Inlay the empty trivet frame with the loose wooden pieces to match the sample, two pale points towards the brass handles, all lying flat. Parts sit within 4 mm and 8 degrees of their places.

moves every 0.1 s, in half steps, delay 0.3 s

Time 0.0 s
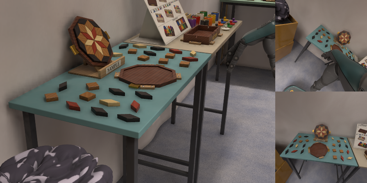C522 R574575475500600500408500540096t515488623i521606624m504606625r487607622l472604602e634568528

hold
Rm500498500
Ri498500500m500481499r500489501l500498501
Ri496500500m500456485r500458494l502476507
Ri495500500m502445462r502437467l506446496
Rm502459456r503449447l507439468
Ri498500500m502483469r502477457l505462455
Rm501496487l501489465
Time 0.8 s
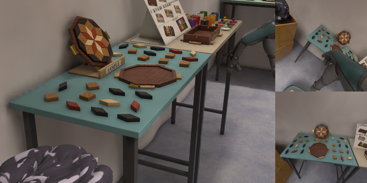C522 R574575475500600500408500540076t515488623i517605624m505552599r488550602l476562606e634568528

Rm500499494l500500486
Rm500500496r500500498l501500497
Rm500500497r500500498l501500498
R497502501500496500500r500500498
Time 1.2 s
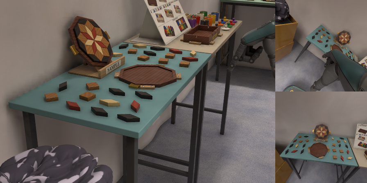C522 R574575475500600500408500540072t515488623i515605624m506544577r490539571l478538563e634568528

R495506501501492498500r500500498l500500498
R489512503504488498500r500500498e485500517
R485516505505484496500l500500499e478498526
R479520508503478495500r500501499l500501499e475498534
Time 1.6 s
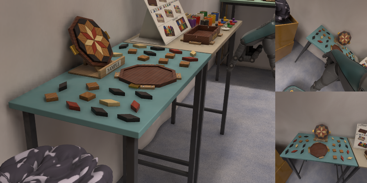C522 R574575475500600500407500537072t515488623i515605624m506544575r490539568l479538561e634568529

R475522511503474495500r500501499e471498541
R473524514504470493500e467494548
R468526519504468493500e462490554
R464524523502466492500e458486559
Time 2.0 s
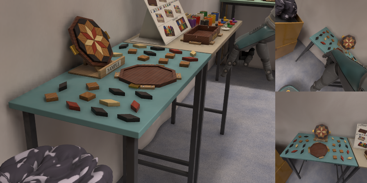C522 R570579477503600503403502523072t515488623i515605624m506544575r490540567l479539560e629568535

R462524529502466489500e455482564
R460520532500466488500e454476571
R460516537497466489500e454470575
R459510543494470490500e454462579
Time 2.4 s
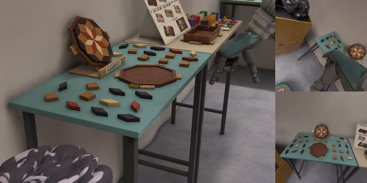C522 R562585482508599507400508499072t515488623i515605624m506544575r490540566l479539560e620565548

R457506554491476488500e455454585
R457500565490482485500e458446591
R456496588488490484500e467436604
R455494617487500486500e480422621
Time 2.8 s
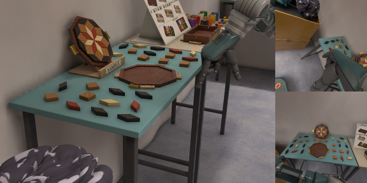C522 R553587491514599507404516476072t515488623i515605624m506544575r490540566l479539560e610557564

R458492647492510490500e500414627
R467494668499518495500e521414623
R478494677505520499500e538418613
R489490681511522502500e552420602
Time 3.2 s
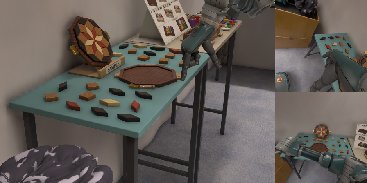C522 R544587514524597501406523473072t515488623i515606624m506544575r490540566l479539560e606542588

R499484680511524504500e560420591
R509478679510524506500e569420580
R516470674510526506500e575422569
R526462666508526507500e580424558
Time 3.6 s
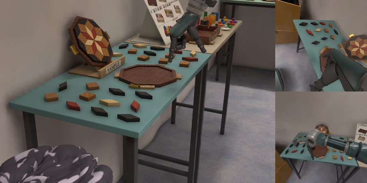C522 R541585553523597502403523489072t515488623i515606624m506544575r490540566l479539560e616525610

R532456655508526507500e586432548
R540454646505526507500e587438537
R544452635504526509500e583440528
R547452622503526511500e586446520
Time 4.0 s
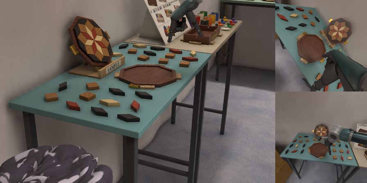C522 R545578589519598504402518509072t515488623i515606624m506544575r490540566l479539560e633509623

R549452610503524511500e583454512
R550456596501522510500e578458506
R548458584501520510500e573464501
R546462571501520510500e567472497
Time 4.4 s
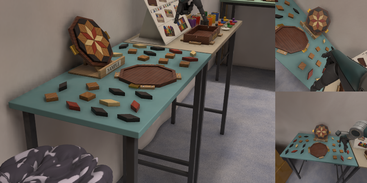C522 R555567618511599502405510529072t515488623i515606624m506544575r490540566l479539560e651498627

R545466561499518509500
R540472551499514509500
R532478540500512507500
R528482528499510506500
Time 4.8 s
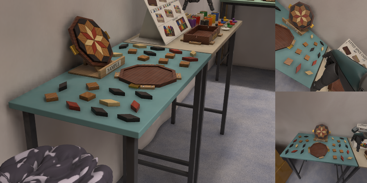C522 R563560632505600501409504540072t515488623i515606624m506544575r490540566l479539560e665491627

R519486518500508504500
R513490510
hold
R503498499
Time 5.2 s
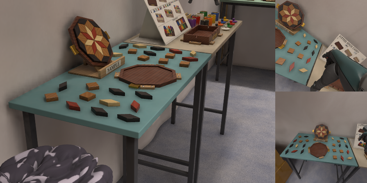C522 R569556640500600500412500548072t515488623i515606624m506544575r490540566l479539560e672490626

hold
hold
hold
hold
R501498494
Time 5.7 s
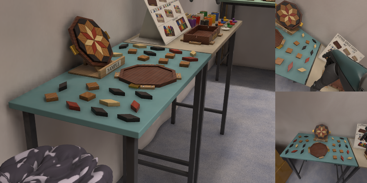C522 R570556640500600500412500548072t515488623i515606624m506544575r490540566l479539560e673489625

R502496492
hold
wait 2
R499500497
R499506497e500504500
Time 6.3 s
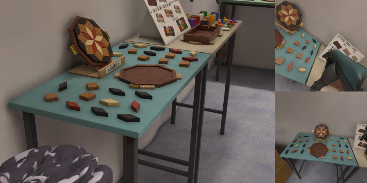C522 R570556640500600500412500548072t515488623i515606624m506544575r490540566l479539560e673489625

R502518497e500516500
R502528497e502528501
R502538497e500536500
R499544497e500538500
R502542497e500538500
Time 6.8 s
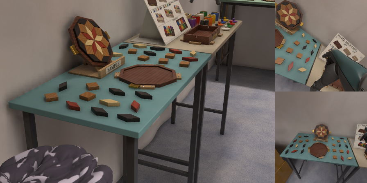C522 R570560640500600500412500548072t515488623i515606624m506544575r490540566l479539560e673492625

R502538497e500538500
R502534497e502538501
R500540496e500540500
R499538497e500542500
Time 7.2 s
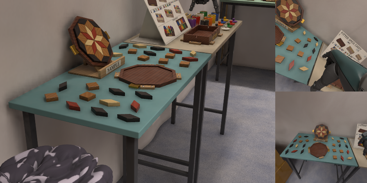C522 R570568640500600500412500548072t515488623i515606624m506544575r490540566l479539560e673500625

R501540498e500542500
R501538498e503542499
R502542497e503542499
R502540497e502540501
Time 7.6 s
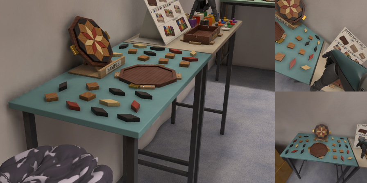C522 R570577640500600500412500548072t515488623i515606624m506544575r490540566l479539560e672509626

R502538497e500540500
R500538496e500542500
R500540496e500544500
R499542497e500544500
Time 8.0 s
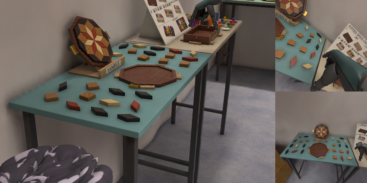C522 R570585640500600500412500548072t515488623i515606624m506544575r490540566l479539560e673518625

R501542498e500544500
R501542498e503544499
R501540498e503544499
R502538497e503542499
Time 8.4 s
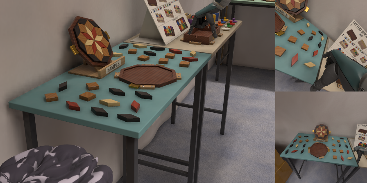C522 R570594640500600500412500548072t515488623i515606624m506544575r490540566l479539560e672527626

R502532497e503540499
R502522497e503532499
Re503518499
R499500497
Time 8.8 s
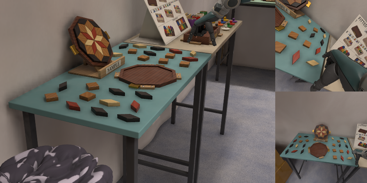C522 R570603640500600500412500548072t515488623i515606624m506544575r490540566l479539560e673536625

hold
hold
hold
R498500499t500504501i500496501
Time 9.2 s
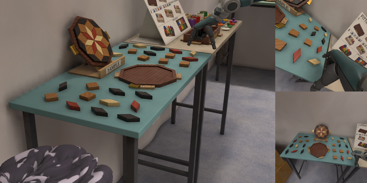C522 R570605640500600500412500548072t515488623i515606624m506544575r490540566l479539560e673538625

R496498500t500510501i500491501
R493498500t500511501i500488501
R490500501t500511500i500487496
R489502503t500510495i500487489
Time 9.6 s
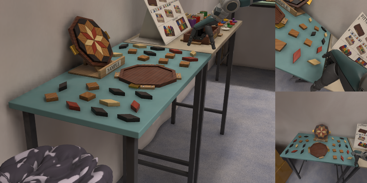C522 R569605640500600500412500548061t515495624i516598625m506544575r490540566l479539560e672538626

R489504503t500512488i501486483
R489504503t501512483i501489487
R490504501t501510487i500497493
R490504501t500505493i500497498
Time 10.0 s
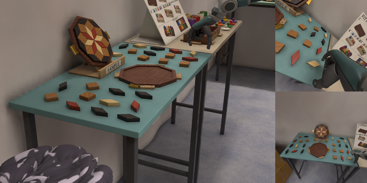C522 R567605641500600500412500548040t515508620i516581614m506544575r490540566l479539560e670539626

R490506501t500503498
R492506502t500502499i500499500
R492506502t500506499i500496499m500500498r500500498l500500498
R492506502t500501500i500499500m500500499r500500499l501500500
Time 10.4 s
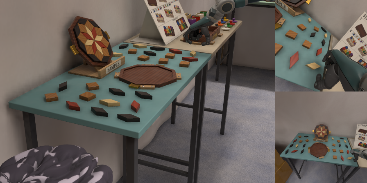C522 R564606642500600500412500548027t516517607i516575607m506544575r490540566l479539560e667539627

R492508502499500502500t500503499i500496499m500500498r500500499l500500499
R493508500t500499500i500501501m500500501r500500501l500500501
R493508500t500499500
R493506500
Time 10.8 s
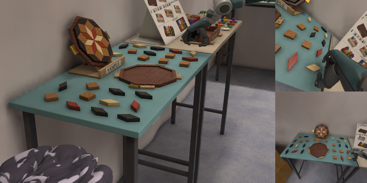C522 R562608643500600500412500548023t516521606i517573607m506544573r490540565l479539559e665540627

R496506500
R497506498
R498506499
hold
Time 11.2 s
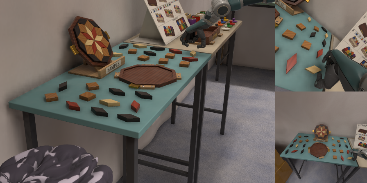C522 R561610644500600499412500548024t516520606i517574608m506544574r490540566l478539560e664541627

hold
hold
R503496488
R505494480502502501500
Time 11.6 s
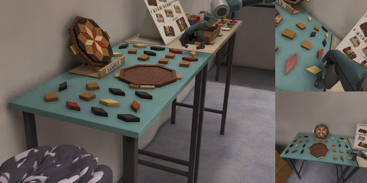C522 R560611644500600499412500548024t516520606i517574608m506544574r490540566l478539560e663541627

hold
hold
hold
hold
R500508496
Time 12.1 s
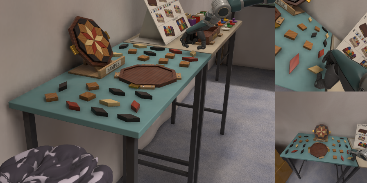C522 R561610642499600500413499548024t516520606i517574608m506544574r490540566l478539560e664541627

R500520496501498498500
R501526498
R501526498
R501522498
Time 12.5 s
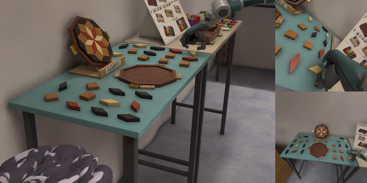C522 R561613641500600500412500548024t516520606i517574608m506544574r490540566l478539560e663541627

R502516497
R501512498
R501512498
R502510497
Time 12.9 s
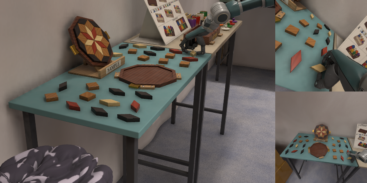C522 R561617641500600500412500548024t516520606i517574608m506544574r490540566l478539560e662543627

Ri499502501
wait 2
R503494495t501504500i500496501
R501482494
R501480494
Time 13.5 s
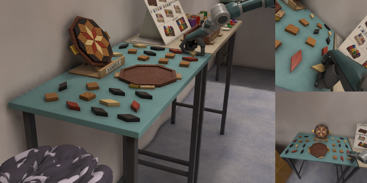C522 R561618642499600500412499548024t516520606i517573607m506544574r490540566l478539560e662543627

Rt500503500i500495500
Ri500495500
Rt500502500i500495500
Rt501503500i501495500
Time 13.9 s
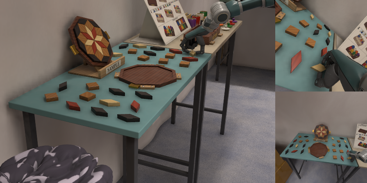C522 R561615641500600500412500548017t517524606i517569608m506544574r490540566l478539560e663542627

Rt501503500i501495500
Rt500501500i500497500
Ri500498498r500500499l501500499
Rt500504498i501496497m500500497r500500497l501500498
